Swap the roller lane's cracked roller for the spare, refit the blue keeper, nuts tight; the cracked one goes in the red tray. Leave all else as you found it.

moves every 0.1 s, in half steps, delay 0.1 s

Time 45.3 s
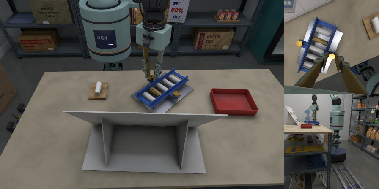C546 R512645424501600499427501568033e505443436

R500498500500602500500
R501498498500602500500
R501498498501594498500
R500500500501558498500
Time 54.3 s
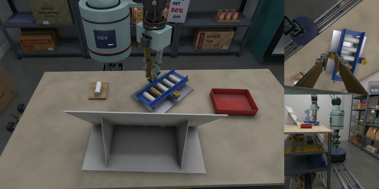C546 R512644424500600499573499432027e505442436

hold
hold
R500500500500508500510
R502498501500520497506
R502498501500552497500
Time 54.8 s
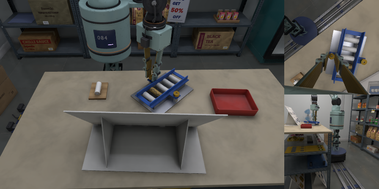C546 R512644424500600499571499429028e505442436

R500500500501586498500
R500502500501602498500
R499502502501602498500
R499500502501602498500
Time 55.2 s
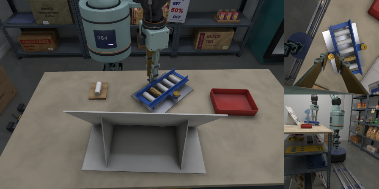C546 R512644424501600499515499401033e505442436

R500500500500602500500
R500500500503598500500
R500502500501596498500
R500502500501590498500
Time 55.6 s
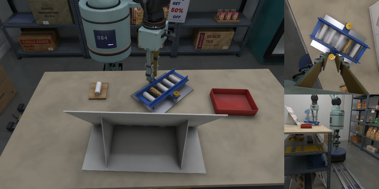C546 R512644424501600499443499418033e505442436

R499500502501584498500
R500500500501582498500
R500500500501584498500
R500500500501588498500
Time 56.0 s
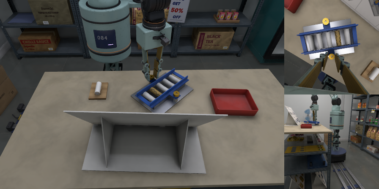C546 R512644424501600499405500470033e505442436

R500498500501594498500
R501498498501598498500
R501500498501600498500
R500500500501600498500
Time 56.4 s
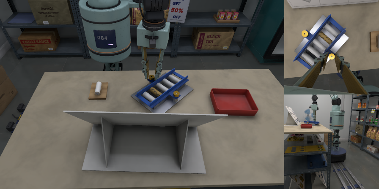C546 R512644424501600499409501541033e505442436

R500498500501600498500
R501498498500602500500
R501500498500602500500
R500500500501590498500
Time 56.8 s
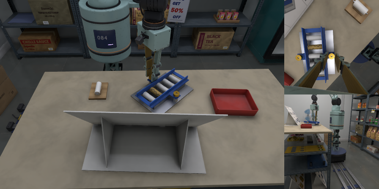C546 R512644424501600499464501593033e505442436

R500498500501552498500
R500498500500516500500
R500500500500500500500
hold
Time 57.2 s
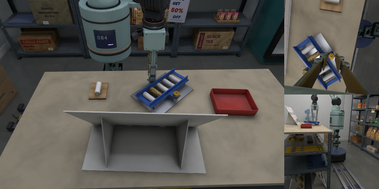C546 R512644424501600499496501600033e505442436

R500500500500498500488
R501500498500492500500
R500500500500480500500
R500500500500446500500
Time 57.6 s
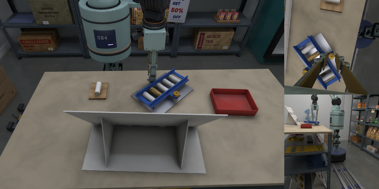C546 R512644424501600499492501600033e505442436

R500498500499412502500
R499502502499398502500
R498502499499398502500
R500502497499398502500
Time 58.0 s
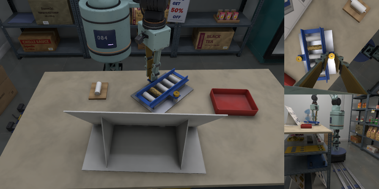C546 R512644425501600499434501575027e505442436

R500502497499396502493
R500502497499396502504
R500502497499398502500
R501502496497398500500
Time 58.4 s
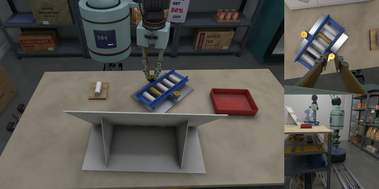C546 R512644425501600500400501507027e504442436

R503502497497398500500
R503502497497400500500
R503502497497404500500
R503502497500408500500
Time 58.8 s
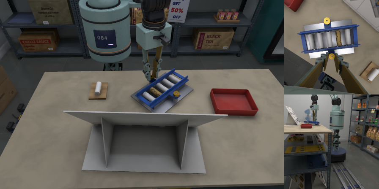C546 R512644424500600499422500437027e505442436

R501502498500410500500
R501502498500410500500
R503502500498410499500
R503502500500410500500
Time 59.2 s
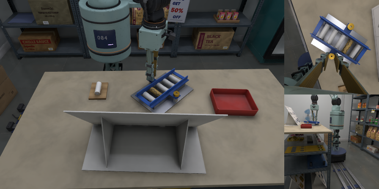C546 R512644424500600499479499402026e505442436

R503502500500410500500
R503502500500412500500
R503502500500412500500
R503502500500412500500
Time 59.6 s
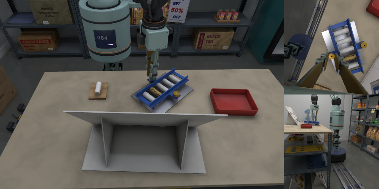C546 R512644424501600499545499411026e505442436

R503502500500436500500
hold
R503502500500496500500
R503502500500500500500
